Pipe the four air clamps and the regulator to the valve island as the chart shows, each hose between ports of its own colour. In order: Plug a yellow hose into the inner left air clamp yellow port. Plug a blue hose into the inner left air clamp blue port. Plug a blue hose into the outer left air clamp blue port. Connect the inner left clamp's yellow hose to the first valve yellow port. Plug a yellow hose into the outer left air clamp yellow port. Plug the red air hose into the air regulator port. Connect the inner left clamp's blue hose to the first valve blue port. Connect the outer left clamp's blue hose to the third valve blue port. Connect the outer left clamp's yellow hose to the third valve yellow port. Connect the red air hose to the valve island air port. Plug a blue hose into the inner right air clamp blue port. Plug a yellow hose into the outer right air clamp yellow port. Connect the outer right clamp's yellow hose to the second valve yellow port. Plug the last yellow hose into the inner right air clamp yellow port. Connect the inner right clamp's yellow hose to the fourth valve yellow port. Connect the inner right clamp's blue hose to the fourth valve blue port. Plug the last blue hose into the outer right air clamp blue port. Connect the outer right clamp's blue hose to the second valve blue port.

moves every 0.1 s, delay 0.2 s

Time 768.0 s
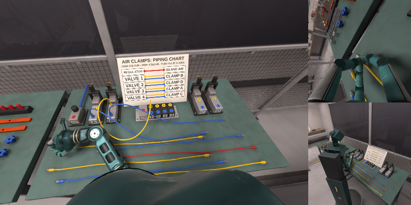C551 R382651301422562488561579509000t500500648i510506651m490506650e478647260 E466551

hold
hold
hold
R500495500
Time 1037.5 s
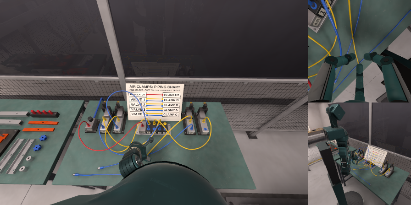C551 R478682290513599509534505406026t500479652i518511652m482510652e519647224 E513551

R465514464499468501500
R469517468499472502500
R475522474499477502500
R482528482499484502500
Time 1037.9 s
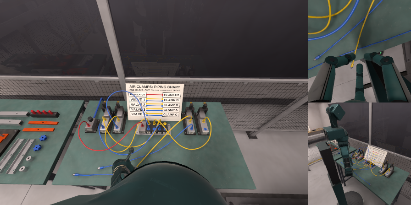C551 R465687277508599514569504428026t500479652i518511652m482510652e531645228 E513551

R489533488499490501500
R494535494
R497532498500499501500
R499523500
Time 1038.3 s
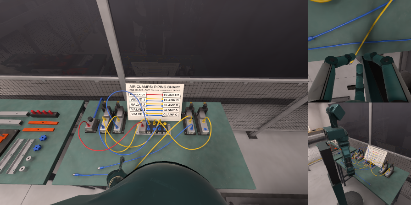C551 R460701272505599514580504440026t500479652i518511652m482510652e533644231 E513551

R500515500
R500507500
R500502500
hold
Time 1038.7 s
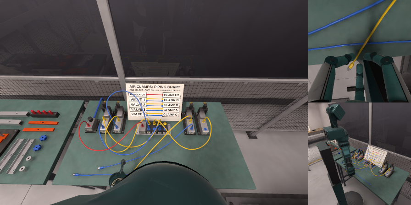C551 R460708272505599515580505440026t500479652i518511652m482510652e533644231 E513551

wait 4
R501504502
R502509504
R503512504
R503513503
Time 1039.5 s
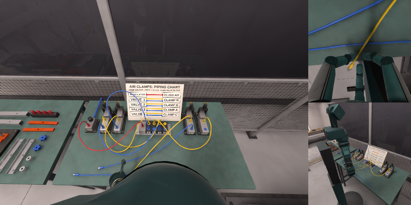C551 R460710272505599515580505440026t500479652i518511652m482510652e533644230 E513551

R502512502
R500508501500499501500
hold
hold
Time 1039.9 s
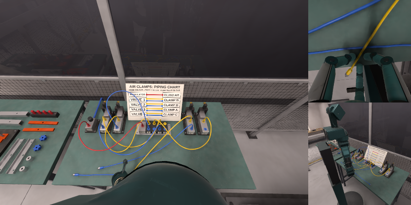C551 R461714273504599514580506441024t500479652i518511652m484509651e532645229 E513551

Rm497502502
hold
Rt500503500i498499500m498501502
Rt500505500i496498500m501499502
hold
Rt500505500i496498500m502499501
